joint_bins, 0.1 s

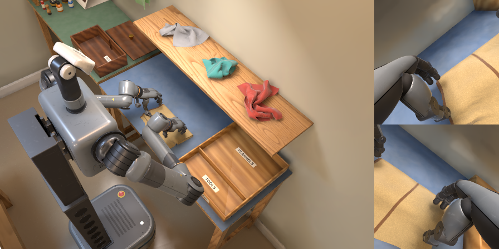R joints 34 45 -78 123 7 -80 91, 436 -31 910, -4 5 -100, 100 -1 -4, 60, tips 17 9 124, 27 85 125, 6 85 125, -16 85 121. L joints -10 36 -33 125 -3 -60 45, 458 168 901, 8 -6 -100, -99 6 -8, 60, tips 17 -8 124, 27 -84 125, 6 -85 125, -16 -85 121. Torso joints 761. Base. Camera -111 -728 2259, 39 42 -82, 78 -62 5

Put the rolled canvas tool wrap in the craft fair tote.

126 129 126 125 120 132 130 159 128 128 128 128 128 128 128 128 128 128 128 128 127 124 126 127 123 127 131 159 128 128 128 128 128 128 128 128 128 128 128 128 128 128 128 128
